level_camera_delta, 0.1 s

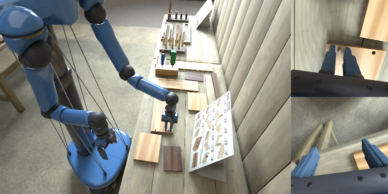R -190 874 516, 11 99 -5, 34 1 94, 94. L 138 960 705, -3 98 -19, -99 0 17, 20. Base. Camera 993, 0 69 72, 100 1 0

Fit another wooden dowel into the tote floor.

R500500500 L501489501
